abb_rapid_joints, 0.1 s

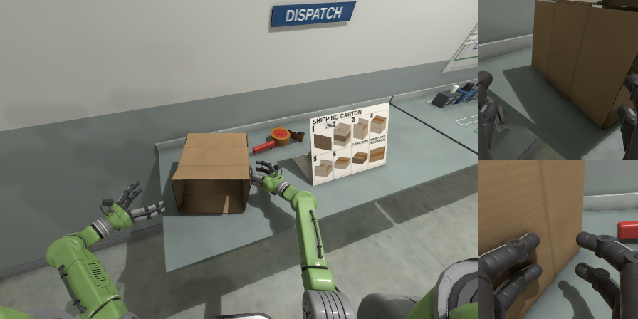R joints 8 -19 49 62 88 -52 35, 648 -105 88, 81 57 -16, 55 -82 -13, 36, tips 18 -26 146, 18 26 146, -18 26 146, -18 -26 146. L joints 45 -21 50 65 112 -103 40, 529 300 101, 77 -62 -17, -62 -78 4, 126, tips 18 74 147, 18 -74 147, -18 -74 147, -18 74 147. Torso joints 703. Base. Camera 113 -5 702, 70 -5 -72, -7 -100 0
T_ROB_R: MoveAbsJ [8.0,-18.9,49.4,61.8,88.0,-52.1,34.5], vmax, fine, tool0;
T_ROB_R: g_MoveTo 35.8;
T_ROB_R: Set_thumb [18.4,-25.9,146.5];
T_ROB_R: Set_index [18.4,25.9,146.1];
T_ROB_R: Set_middle [-18.4,25.9,146.1];
T_ROB_R: Set_ring [-18.4,-26.2,146.4];
T_ROB_L: MoveAbsJ [45.3,-20.6,50.1,65.4,112.1,-102.7,40.3], vmax, fine, tool0;
T_ROB_L: g_MoveTo 126.1;
T_ROB_L: Set_thumb [18.4,74.0,146.6];
T_ROB_L: Set_index [18.4,-74.3,146.8];
T_ROB_L: Set_middle [-18.4,-73.6,146.7];
T_ROB_L: Set_ring [-18.4,74.1,146.6];
Set_torso [703.3];
Set_base [0.0,0.0,0.0];

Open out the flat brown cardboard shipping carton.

T_ROB_R: MoveAbsJ [8.0,-18.9,49.4,61.8,88.0,-52.0,34.5], vmax, fine, tool0;
T_ROB_R: g_MoveTo 36.0;
T_ROB_R: Set_thumb [18.4,-25.8,146.4];
T_ROB_R: Set_index [18.4,26.2,146.2];
T_ROB_R: Set_middle [-18.4,25.4,146.4];
T_ROB_R: Set_ring [-18.4,-26.6,146.5];
T_ROB_L: MoveAbsJ [42.0,-20.2,47.9,66.3,105.5,-86.4,34.5], vmax, fine, tool0;
T_ROB_L: Set_index [18.4,-74.2,146.8];
T_ROB_L: Set_middle [-18.4,-73.4,146.7];
Set_base [0.0,-0.1,0.0];
